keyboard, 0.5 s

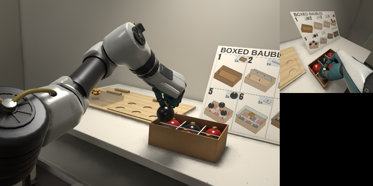R 82 192 671, 3 84 54, 100 0 -6, 1, tips 16 35 125, 16 58 126, 7 44 67, -10 42 60, -21 40 54. Base. Camera 315, 1 25 97, 100 -5 0

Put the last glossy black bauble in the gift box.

> a1 f44 x1
